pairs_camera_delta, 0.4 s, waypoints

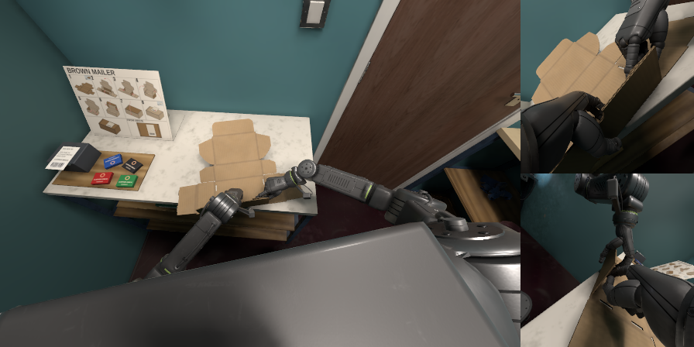R 31 97 706, -29 59 75, -95 -8 -31, 0, tips 27 66 79, 24 93 102, 5 34 53, -8 32 49, -19 32 46. L -85 121 685, 0 58 81, -6 81 -58, 36, tips 13 -17 104, 18 -69 105, 3 -63 105, -10 -59 102, -23 -61 92. Base. Camera 669, 0 -51 -86

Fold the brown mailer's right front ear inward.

R: position x=+19 y=-41 z=+9 rotation rx=+4.0 ry=-1.4 rz=+2.7 thumb thumb_x=+0 thumb_y=+0 thumb_z=+0 index index_x=+1 index_y=+1 index_z=+0 middle middle_x=+0 middle_y=+0 middle_z=+0 ring ring_x=+0 ring_y=+0 ring_z=+0 little little_x=+0 little_y=+0 little_z=+1 | L: position x=-2 y=+7 z=+6 rotation rx=-1.6 ry=-0.6 rz=+0.2 grip=-3 thumb thumb_x=+0 thumb_y=-1 thumb_z=+0 index index_x=-1 index_y=+5 index_z=+0 middle middle_x=+0 middle_y=+0 middle_z=+0 ring ring_x=+0 ring_y=-1 ring_z=+0 little little_x=+0 little_y=+0 little_z=+0 | base forward=+0 left=+0 turn_left=+0.0
